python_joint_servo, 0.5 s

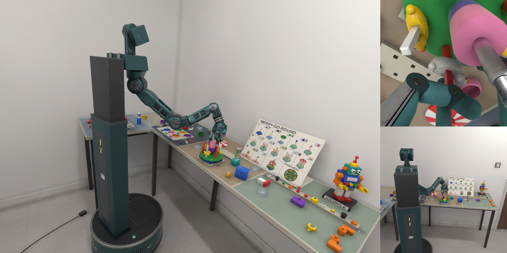R joints 53 44 80 -24 -94 -144, 381 -461 902, 4 3 -100, 11 99 4, 38, tips 0 30 106, 23 13 153, -23 13 152. Torso joints 602. Base. Camera -630 -1032 1391, 74 60 -32, 65 -76 9
arm.servo_j([0.926, 0.772, 1.397, -0.415, -1.632, -2.510])
arm.gripper.move(0.038)
arm.move_thumb(0.000, 0.030, 0.106)
arm.move_index(0.023, 0.013, 0.153)
arm.move_middle(-0.023, 0.013, 0.152)
torso.move(0.602)
base.move(0.000, 0.000, 0.000)

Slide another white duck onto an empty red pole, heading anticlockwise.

arm.servo_j([0.925, 0.838, 1.443, -0.421, -1.735, -2.554])
arm.gripper.move(0.037)
arm.move_thumb(0.000, 0.028, 0.107)
arm.move_middle(-0.023, 0.014, 0.152)
